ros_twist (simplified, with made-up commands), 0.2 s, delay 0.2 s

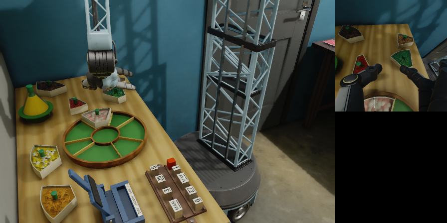R 590 -106 941, -23 -67 -70, -94 33 0, 46, tips 0 -36 176, 30 122 159, 0 34 178, -30 122 159. Camera 983 915 1525, -48 -68 -56, -82 58 0

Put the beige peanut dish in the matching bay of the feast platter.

twist: {linear: {x: -0.167, y: -0.207, z: -0.033}, angular: {x: 0.10, y: -0.04, z: -0.08}}
gripper: {position: 0.048}
thumb: {thumb_x: 0.000, thumb_y: 0.000, thumb_z: 0.000}
index: {index_x: 0.000, index_y: 0.000, index_z: 0.000}
middle: {middle_x: 0.000, middle_y: 0.000, middle_z: 0.000}
ring: {ring_x: 0.000, ring_y: 0.000, ring_z: 0.000}
